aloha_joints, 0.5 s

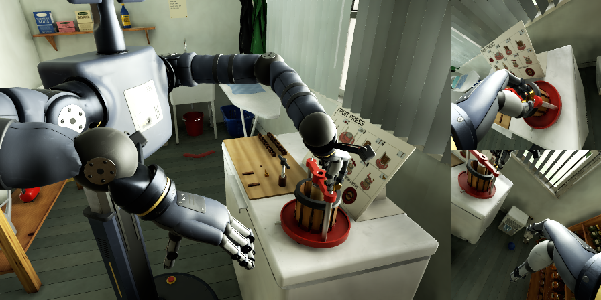R joints -2 109 -2 128 97 -39 10, 430 -311 326, 0 0 -100, 87 50 0, 96, tips 15 -12 123, 21 106 124, 4 106 125, -13 107 122, -28 104 102. L joints 92 6 -106 69 68 -102 126, 614 83 236, -3 4 -100, -43 -90 -3, 8, tips 15 -33 124, 24 -56 126, 6 -56 126, -10 -43 56, -22 -41 51. Torso joints 839. Base. Camera 579 -576 667, -33 82 -46, 93 35 -5
[1.613, 0.112, -1.843, 1.211, 1.194, -1.778, 2.200, 0.09, 0.015, -0.033, 0.124, 0.024, -0.056, 0.126, 0.006, -0.056, 0.126, -0.010, -0.043, 0.056, -0.022, -0.041, 0.051, -0.030, 1.900, -0.040, 2.233, 1.688, -0.680, 0.173, 1.00, 0.015, -0.012, 0.123, 0.021, 0.106, 0.124, 0.004, 0.106, 0.125, -0.013, 0.107, 0.122, -0.028, 0.104, 0.102, 0.839, 0.000, 0.000, 0.000]

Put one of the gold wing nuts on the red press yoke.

[1.598, 0.107, -1.859, 1.209, 1.171, -1.756, 2.153, 0.00, 0.014, -0.044, 0.121, 0.022, -0.049, 0.123, 0.006, -0.048, 0.123, -0.010, -0.043, 0.055, -0.021, -0.041, 0.052, -0.028, 1.900, -0.041, 2.233, 1.688, -0.680, 0.173, 1.00, 0.015, -0.012, 0.123, 0.021, 0.106, 0.124, 0.004, 0.106, 0.125, -0.013, 0.107, 0.122, -0.028, 0.104, 0.102, 0.839, 0.000, 0.000, 0.000]
